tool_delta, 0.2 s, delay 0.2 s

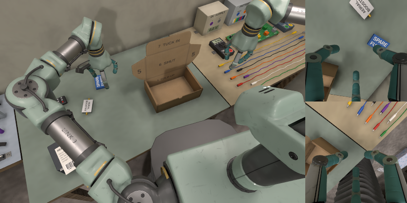R 349 564 549, 0 100 0, 60 0 -80, 44, tips 0 -30 146, 26 15 146, -26 15 146. L -207 627 510, 0 100 0, -97 0 25, 86, tips 0 51 147, 44 -25 147, -44 -26 147. Base. Camera 763, 1 85 52, 100 -1 0

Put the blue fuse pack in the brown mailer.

R500499500500500500499t500500500i500500500m501500500 L466553543500500500501t500500500i500500500m500500500 B500500500
